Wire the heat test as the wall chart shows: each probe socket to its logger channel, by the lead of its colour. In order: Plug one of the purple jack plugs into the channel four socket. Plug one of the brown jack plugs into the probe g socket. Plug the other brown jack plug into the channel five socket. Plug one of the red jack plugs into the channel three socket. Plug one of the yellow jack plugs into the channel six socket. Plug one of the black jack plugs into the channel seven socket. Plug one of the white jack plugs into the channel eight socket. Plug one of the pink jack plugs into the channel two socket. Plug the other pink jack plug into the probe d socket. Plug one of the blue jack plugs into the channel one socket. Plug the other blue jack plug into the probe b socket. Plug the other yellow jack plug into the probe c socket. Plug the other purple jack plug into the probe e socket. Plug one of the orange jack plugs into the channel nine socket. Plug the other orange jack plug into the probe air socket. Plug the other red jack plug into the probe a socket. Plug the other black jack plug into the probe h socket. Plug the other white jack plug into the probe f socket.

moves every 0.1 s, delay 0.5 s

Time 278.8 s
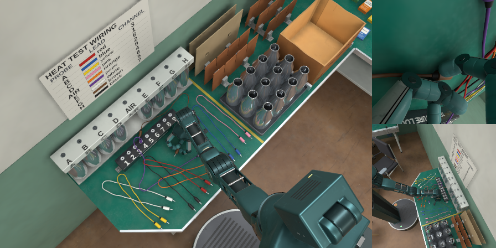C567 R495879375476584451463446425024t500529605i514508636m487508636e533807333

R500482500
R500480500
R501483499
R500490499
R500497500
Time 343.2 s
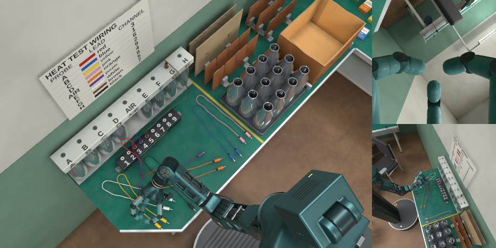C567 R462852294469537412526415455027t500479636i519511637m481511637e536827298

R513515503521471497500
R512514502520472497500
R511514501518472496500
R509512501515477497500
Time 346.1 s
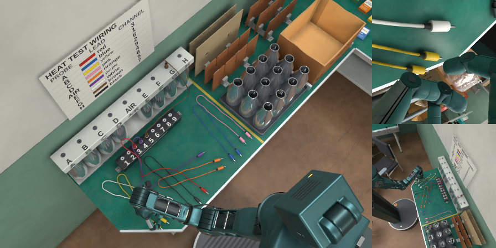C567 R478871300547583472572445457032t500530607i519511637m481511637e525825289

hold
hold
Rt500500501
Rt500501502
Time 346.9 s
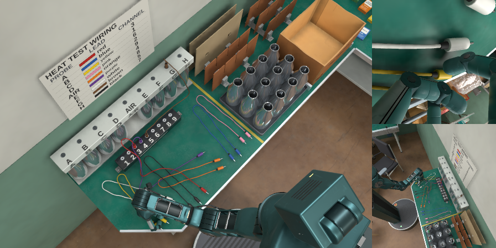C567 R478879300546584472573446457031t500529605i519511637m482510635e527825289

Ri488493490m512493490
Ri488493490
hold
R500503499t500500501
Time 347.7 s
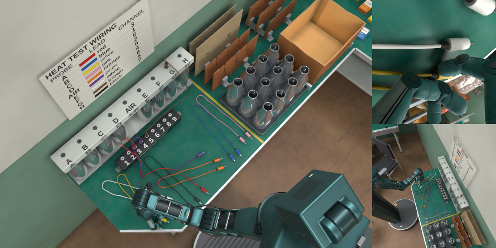C567 R478878300546584472573446457023t500529604i513508637m486508638e527825289

hold
R500493499
R500484499
R499481500t500499498
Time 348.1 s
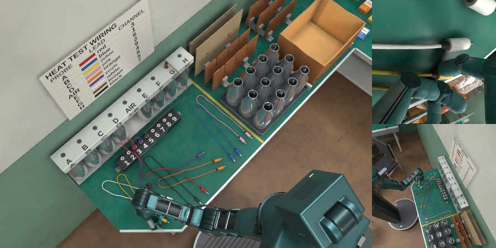C567 R478879300546584472573446457024t500529606i513508637m486508637e527825289

R500482500
R501489500t500499499
Rt500500501
hold
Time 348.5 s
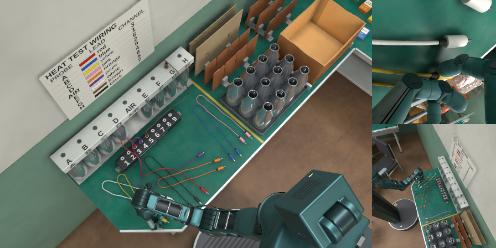C567 R478875300546584472572446457024t500530607i513508637m486508637e526825289

R499500500
R499499500
R498494503502501502500
R497490507505502505500
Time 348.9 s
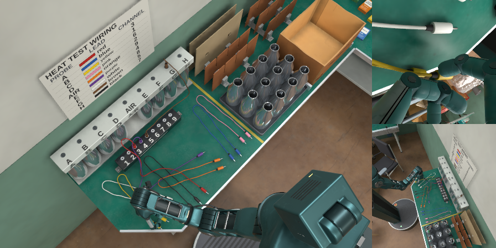C567 R478870300546584473572446457024t500529605i513508637m486508637e526825289

R496489513508503508500
R494490517510504510500
R493492520511504512500
R494494522512504512500
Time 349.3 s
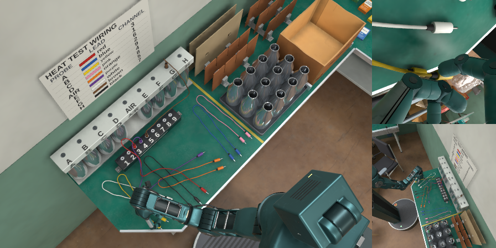C567 R477869300545585473573447456024t500529606i513508637m486508637e526825289

R495496523513504512500
R494496524513503512500
R495497525512503512500
R496498525512504512500
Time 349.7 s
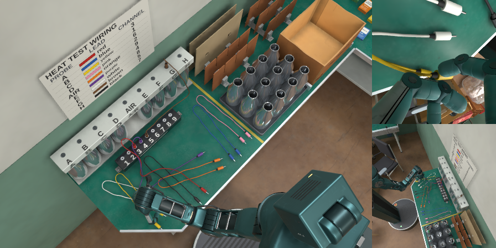C567 R474865308531594484577466446024t500529606i513508637m486508637e529827289

R496498525513504512500
R496498525513504512500
R497497525512503512500
R498497526512503512500
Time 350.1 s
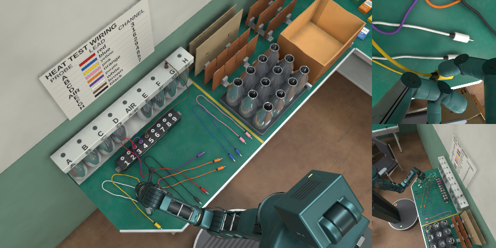C567 R471864319512599501577491437024t500529606i513508637m486508637e536829287

R499497527513503512500
R499496529513503513500
R500494530512503513500
R501494530512503513500
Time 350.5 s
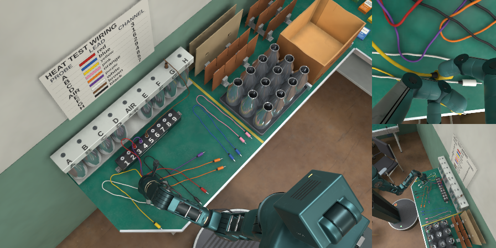C567 R469862331495598519573517434024t500529606i513508637m486508637e543831286

R501494531512502513500
R502493533512501513500
R503492534511500514500
R503492535511498515500
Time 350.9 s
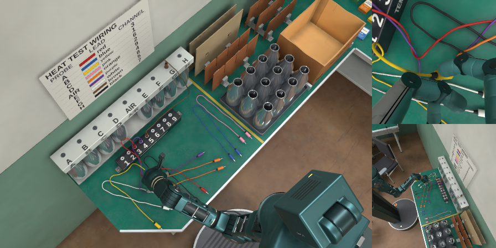C567 R468860344478590538564542436024t500529606i513507637m486508637e550833284

R504492536510497514500
R504493536509496514500
R503493536509495514500
R503494536508494513500
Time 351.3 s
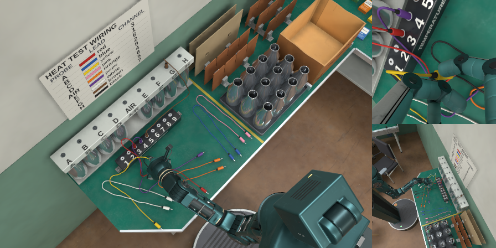C567 R468857359462576553552565444024t500529606i513507637m486508637e554833283

R501497536506494512500
R498501535504493509500
R494504532503495506500
R491506527
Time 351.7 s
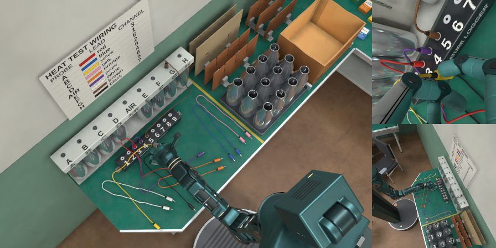C567 R469854375444558559539581457024t500529606i513507636m486508638e555833286

R492508518
R495509509
R498506503
hold
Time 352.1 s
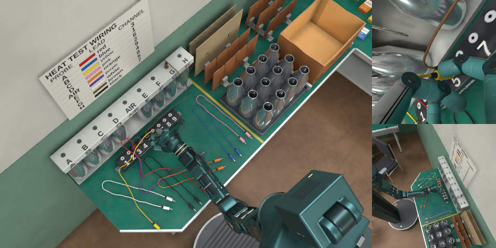C567 R467854392431545557530589466024t500529606i513507636m486508638e549831297

hold
hold
hold
hold
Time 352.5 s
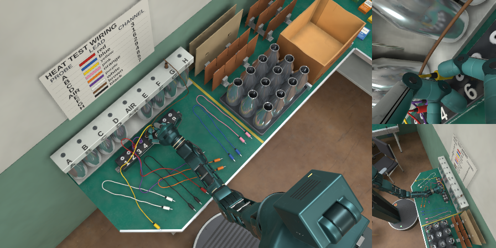C567 R466857395431545557530589466024t500529606i513507636m486508638e546828304

hold
hold
hold
hold
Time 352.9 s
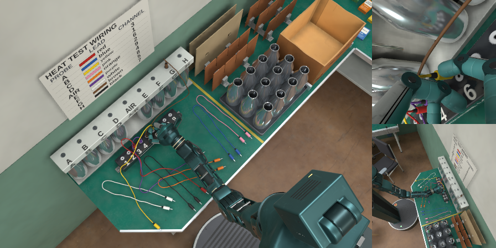C567 R466857395431545557530589466024t500529606i513507636m486508638e546828304

hold
R498501499499497500500
R497502498498495499500
R499504499499496499500
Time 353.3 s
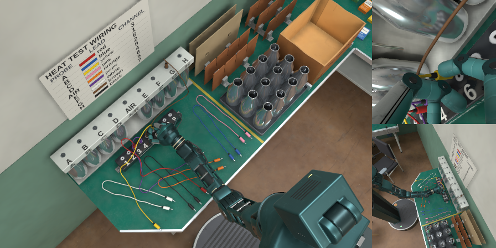C567 R466857395431545557530589466024t500529606i513507636m486508638e546828303

R500505500
R500506501
R501505502
R501506502
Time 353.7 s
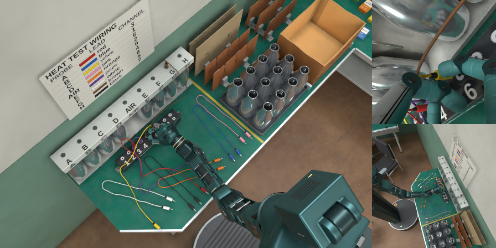C567 R465857395430546554532588466024t500529606i513507636m486508638e546828304

R501507501
R500508500499500500500
R500509500
R500507500
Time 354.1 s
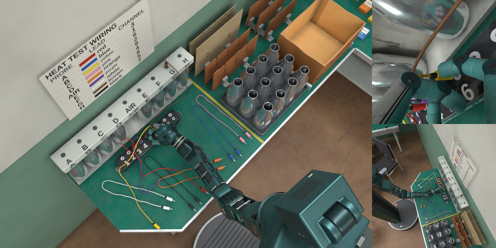C567 R465859395429546553533588467024t500529606i513507636m486508638e545828306

hold
hold
R501508498
R501512498
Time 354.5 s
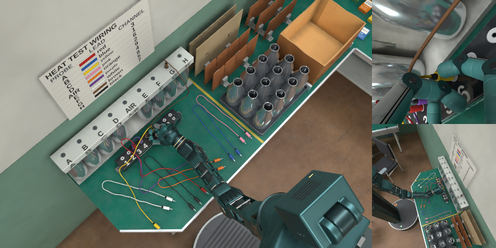C567 R465861396428546553532589467022t500529606i512507636m487507636e545827307

R501514497
R502516497
R502516498t500500498
R502515498
